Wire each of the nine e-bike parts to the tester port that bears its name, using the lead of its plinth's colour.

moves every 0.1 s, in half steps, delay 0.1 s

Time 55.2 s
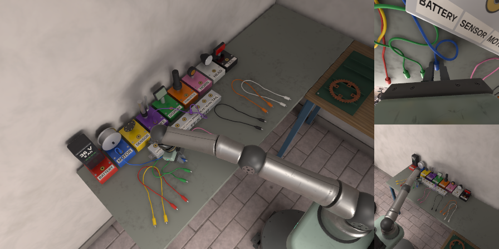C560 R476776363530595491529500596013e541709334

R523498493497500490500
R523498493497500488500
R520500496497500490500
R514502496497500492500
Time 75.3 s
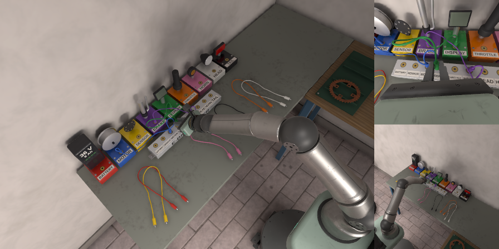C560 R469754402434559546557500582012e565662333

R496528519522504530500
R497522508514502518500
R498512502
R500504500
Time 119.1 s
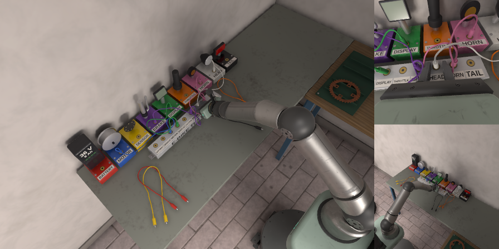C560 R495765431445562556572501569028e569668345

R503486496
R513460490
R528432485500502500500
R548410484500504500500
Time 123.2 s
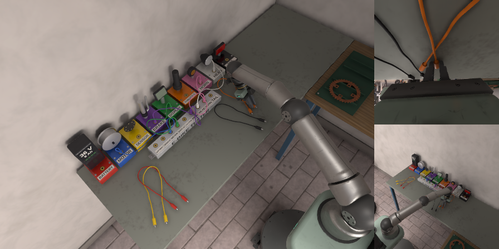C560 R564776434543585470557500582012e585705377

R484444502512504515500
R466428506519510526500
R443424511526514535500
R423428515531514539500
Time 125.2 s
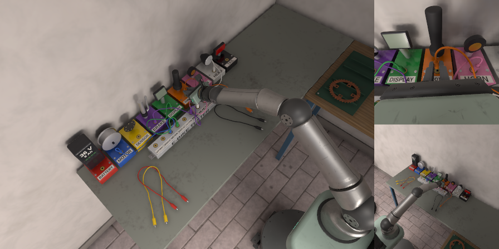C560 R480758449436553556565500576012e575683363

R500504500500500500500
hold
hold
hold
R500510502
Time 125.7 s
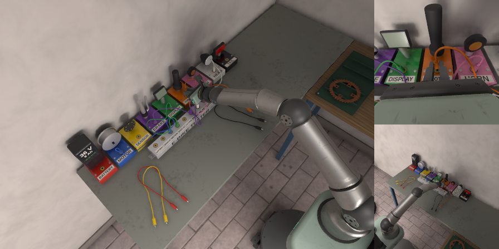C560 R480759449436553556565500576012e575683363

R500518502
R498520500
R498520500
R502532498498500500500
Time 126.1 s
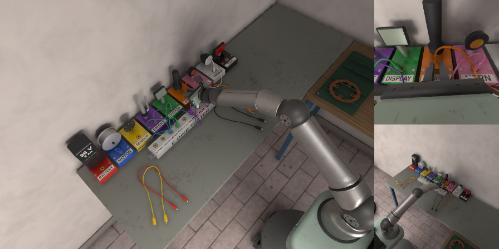C560 R480761449436553556565499576012e575685363

R504544498496500498500
R504558498495500495500
R503570496493502491500
R504566498
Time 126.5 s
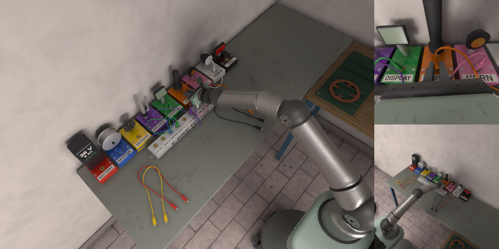C560 R480763449435552555565500576012e575686364

R504552498
R504534500496502497500
R502516500498502498500
R502506500500502500500
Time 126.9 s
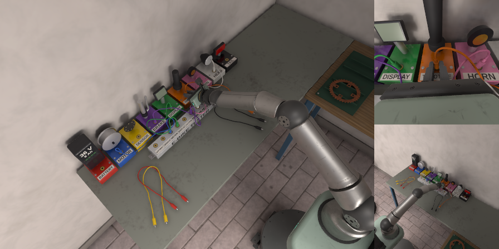C560 R480764449436553555565500576012e574687364

R500498500
hold
hold
R502496500502500504500
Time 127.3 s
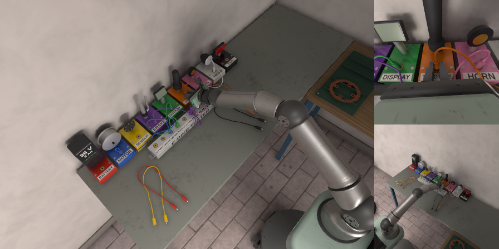C560 R480764449437554555565500576012e574686364

R502496500502500504516
hold
R502500500
hold
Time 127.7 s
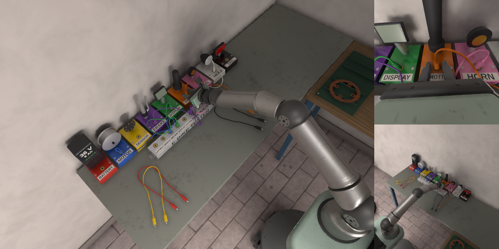C560 R480763449436553555565500576028e574686364

R507488495
R519462488
R540432477500502500500
R562412466500504500500
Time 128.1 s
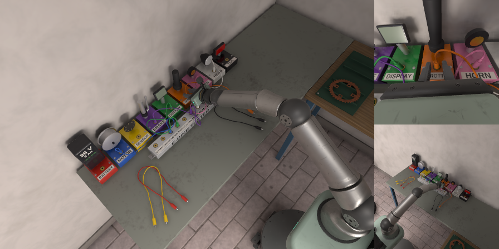C560 R482760448436553555565500576028e576682362

R584412458496506497500
R602426458488506487500
R608446461477508475500
R611466465463510462500
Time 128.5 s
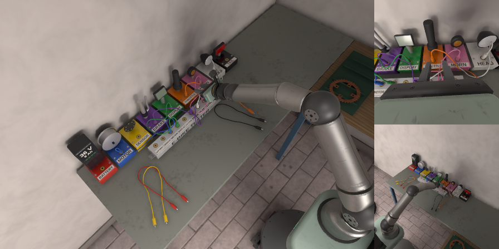C560 R499742439440558556568500573028e588660353

R611484467452508455500
R613496470450506452500
R614512472450504452500
R610526475448502452500e511530539
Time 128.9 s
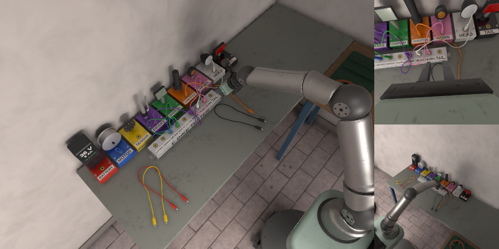C560 R524737432467587536573500569028e601652351

R607542481448500452500
R601556484448500452500
R587568486448498452500
R575582491448498452500
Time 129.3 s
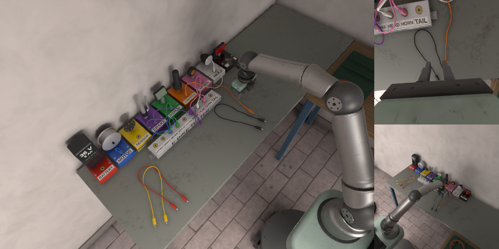C560 R547746427501600500573500568028e601661360

R556586493455496457500
R534580494466494468500
R518562498479496478500
R508538499491498489500
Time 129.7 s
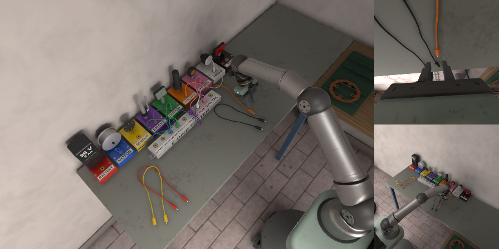C560 R560763426531590468571501570028e591685373

R502518500
hold
hold
hold
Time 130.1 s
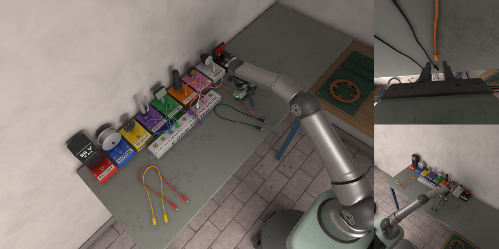C560 R560769426535587465570500571028e589692375

R502510500498500498500
R502524500498500496500
R502530500498500496500
R502528498498500496500
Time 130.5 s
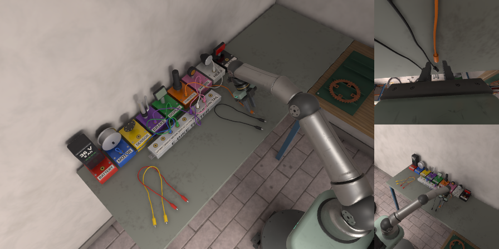C560 R561771426536586464570500571028e588694375

R502520500498500498500
R500512500
R500504500
R500502500
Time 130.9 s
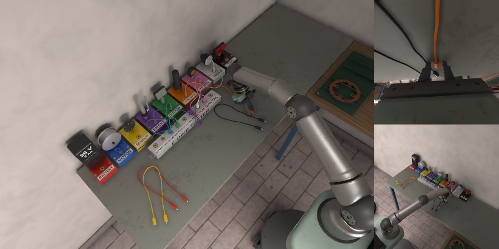C560 R561775426538585463570500571028e587698376

hold
hold
R500500500500500500472
hold
hold
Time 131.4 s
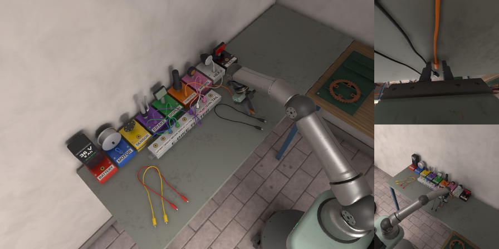C560 R561776426538585463570500571013e587698376

hold
R500496500
R494476499507502507500
R482454498516504516500
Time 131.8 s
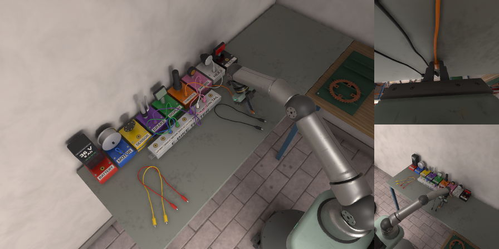C560 R561775425537585463571500571012e587698376

R463440494525506525500
R441440491532506530500
R420444489536506534500
R404450487539504536500e516420452
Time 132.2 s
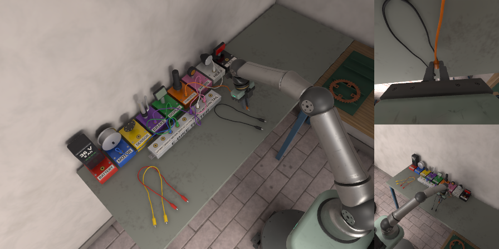C560 R551762424518597481573499568012e592678370

R391458485538502534500
R381464484536500534500
R373472483537498536500
R373480483539498536500
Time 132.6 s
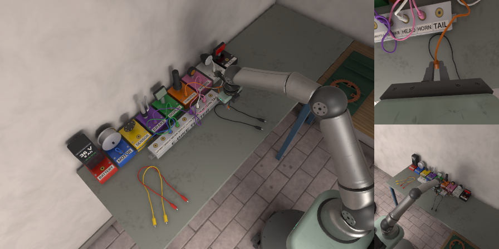C560 R526754421492599510574500567012e593664359

R375486483539494536500
R379494484536488534500
R388504487534486534500
R398512488535488536500
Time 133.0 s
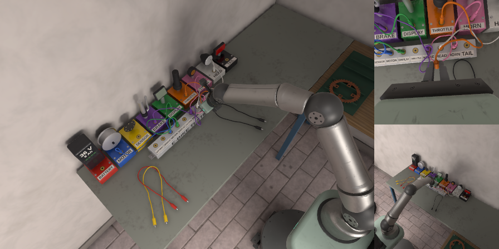C560 R499751417465587534570500571012e586659350

R412522490535490538500
R426528491533490536500
R449530492528492531500
R469528498523496525500e418538437
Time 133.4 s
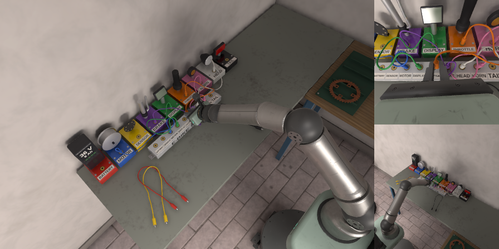C560 R480756414441564549564501577012e570662339

R486522502516500516500e450530466
R494512503e476516487
R500506500e491506495
hold
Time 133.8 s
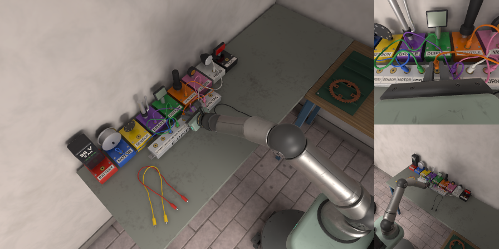C560 R477760414435553554564500577012e559668331

hold
hold
R498506500
R498514500
R500520498
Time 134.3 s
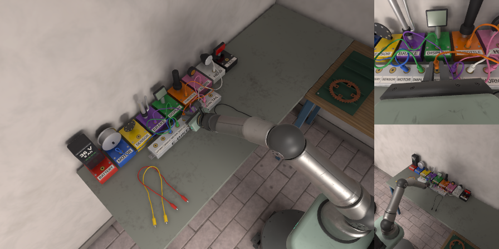C560 R478761414435553554564500577012e558668331

R500522498
R502526500
R502536498
R502544500500500498500
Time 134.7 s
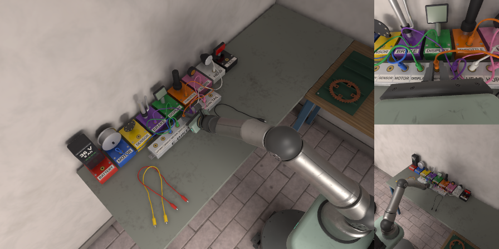C560 R478764414434552554564500577012e556671331

R502544500
R504544500
R504542500
R502528500
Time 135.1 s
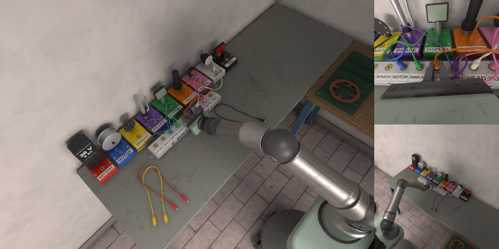C560 R478766414432549555563500577012e554673330

R502514500
R500506502
R500498502
hold
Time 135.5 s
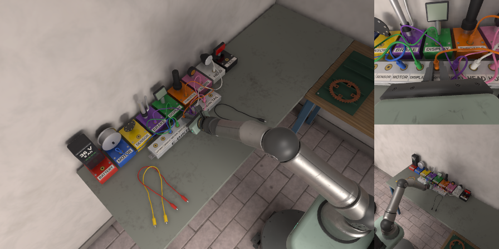C560 R477765414434552554563500577012e555672331

hold
R502498500500500500516
hold
hold
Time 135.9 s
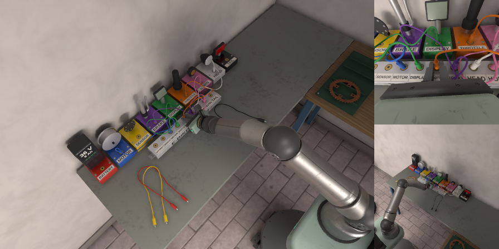C560 R477765414434553554563500577017e556671331

R498500500
R500496500
R511474493
R526446485
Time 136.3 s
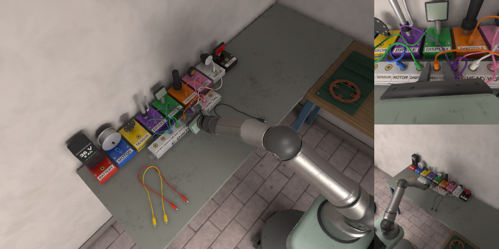C560 R478765414435553554564500577028e556671331

R547422476500502500500
R571412473498504498500
R591418473493506493500
R600436476486508486500
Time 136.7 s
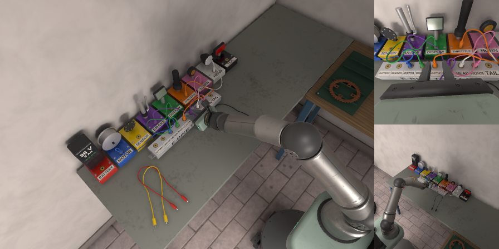C560 R488749409435553555565500576028e567656326

R582462482481508480500
R561480491479506476500
R552490496479506476500
R554486498479506476500
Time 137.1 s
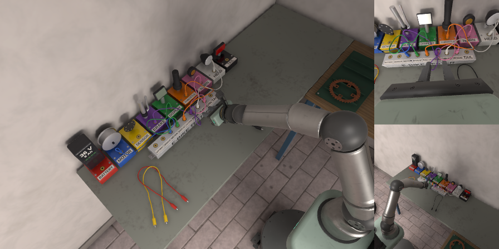C560 R506740405447568550569500573028e587643326

R572490493470504469500
R596496491461502460500
R607506489454496455500
R605518489454490455500
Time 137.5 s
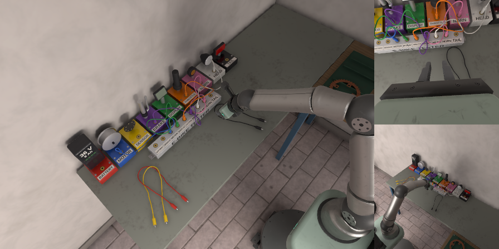C560 R522737404467588535571499570028e604641335

R606530493454486453500
R606538495456486451500
R596548496458486451500
R591560499460486450500
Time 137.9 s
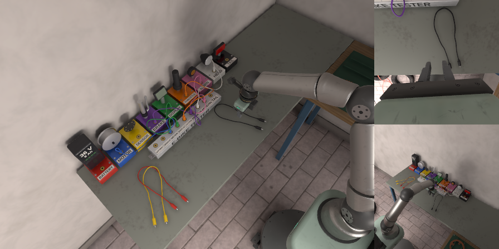C560 R545742402499600502564499577028e607647346

R578570499462484448500
R564576500464482448500
R544574501472482455500
R528570501482484466500
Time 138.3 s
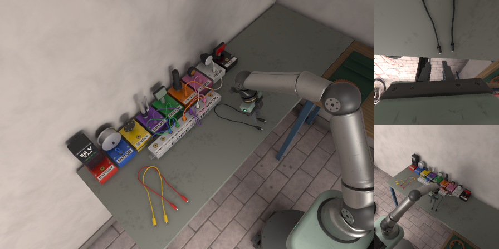C560 R563757402537590476554500584028e599662360

R514550500489488479500
R506528501495494491500
R502510498
hold
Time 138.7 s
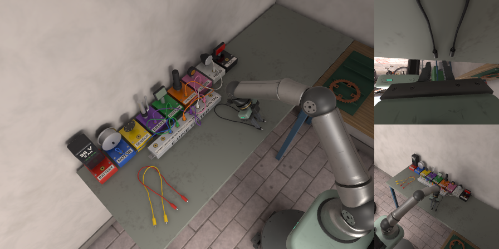C560 R567768402554579471547500588028e591674366

hold
R502514500500498500500
R502526498
R502530498
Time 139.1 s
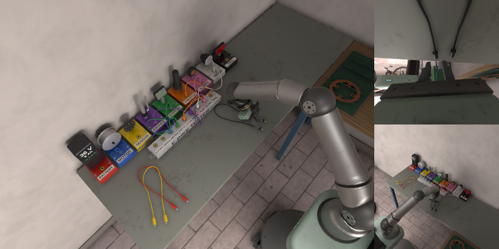C560 R567769402555579472546500589028e591674366

R502530500
R500522500
R498512500
R500504500
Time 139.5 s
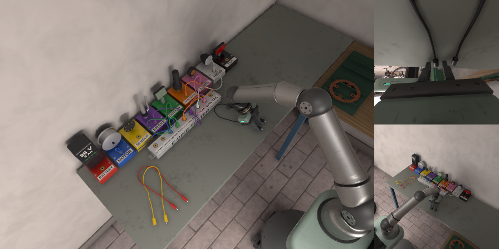C560 R567775401555579472546500589028e590677368

hold
hold
hold
R500500500500500500472
hold
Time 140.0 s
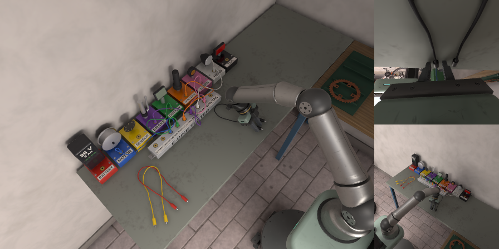C560 R567776401555579472546500589028e590677368

hold
hold
R496486500502500502500
R491460505505502507500
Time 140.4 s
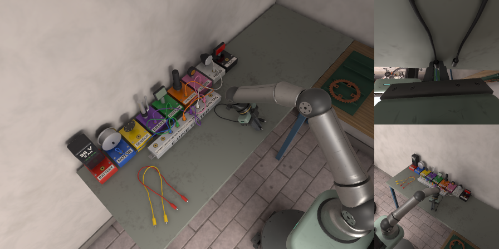C560 R567775401555579472546500589012e590677368

R478436515510508517500
R457422529515516528500e534454482
R439424542520520536500e532462484
R426438551523522538500e519476488
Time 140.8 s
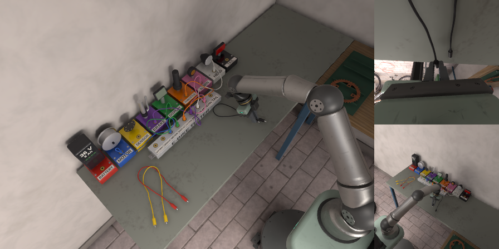C560 R560761406539589476553499585012e594669364

R418456554524522535500e507488493
R418472556528524533500e502494496
R422484558530524533500
R424496555530524531500
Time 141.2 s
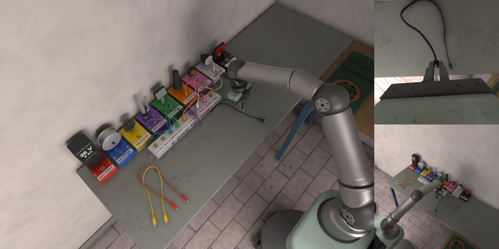C560 R543752418511599491567499574012e596666363

R430508553532524530500
R436518550534522530500
R443524549536516530500
R449528548540508529500
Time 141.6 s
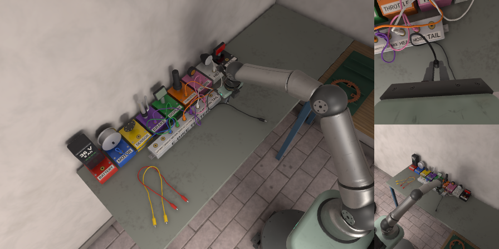C560 R528754430489598515579500561012e595665361

R453530544542504529500
R459528541542500529500
R466524538540498527500
R470520536540498529500
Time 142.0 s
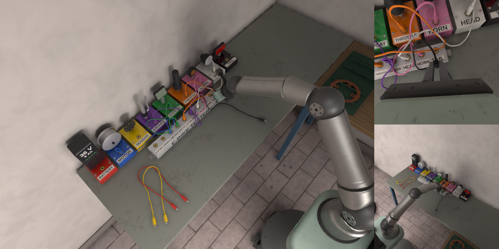C560 R518759440469585543581500559012e591664359

R474514531538500528500
R477506529531500522500
R483500522522500514500
R492500515511500507500
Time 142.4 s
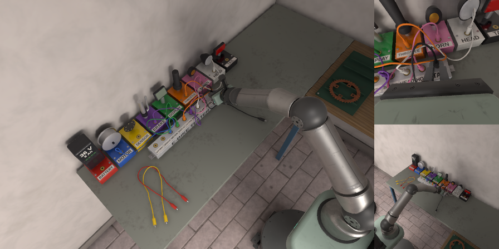C560 R512761447454564562580500559012e578666352

R497500506
hold
hold
hold
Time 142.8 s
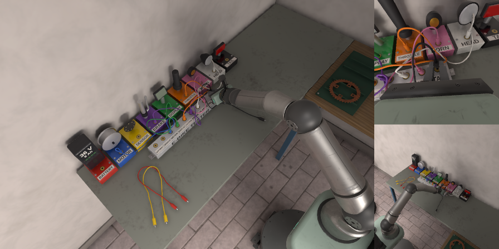C560 R511761448453562563580500559012e575668351

hold
R502506500
R502510502
R500514502
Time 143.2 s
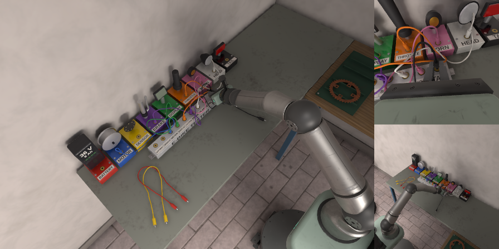C560 R511762448453562563580500559012e574668351

R500518500
R500526498
R502536498
R502548498
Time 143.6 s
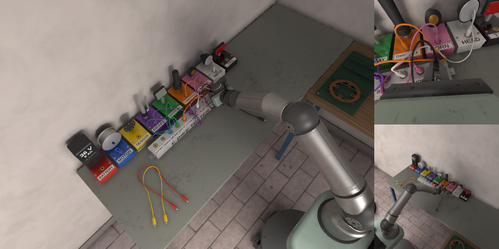C560 R511764448452560564580500560012e573670351

R504546498
R504544498
R504542498
R502528500
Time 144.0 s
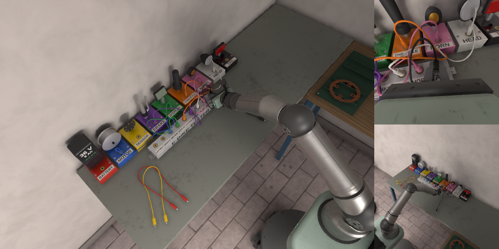C560 R511766448451558565580500560012e570672350

R502514500
R502504500
R502498502
R502496502
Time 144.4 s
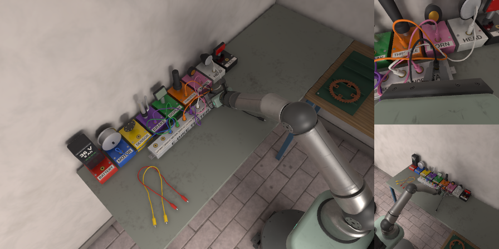C560 R511766448453561564580500560012e572671351

hold
hold
R500496502502500500516
hold
hold
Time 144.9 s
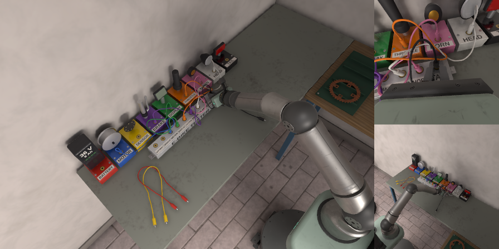C560 R511766448453562563580500560023e573670351

R500500498
R505484493
R512456484
R529428472500502500500
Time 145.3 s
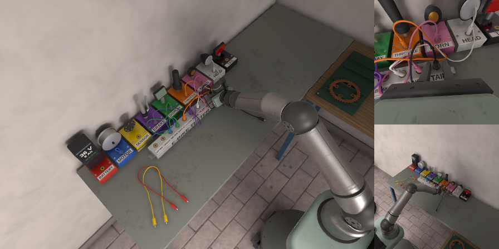C560 R512764448453561564580500560028e573669351

R550406460
R567408452491504495500
R577428452478508486500
R583446456469508478500e621446498
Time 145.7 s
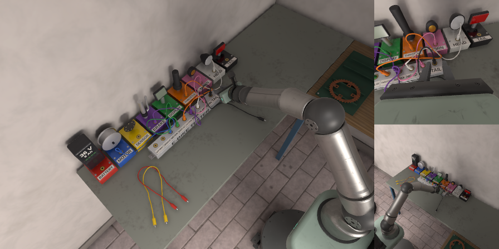C560 R522746439455563563581500558028e586653342

R585464456456506469500e604470512
R583482452445502464500
R581500454443492463500
R581514456443482463500
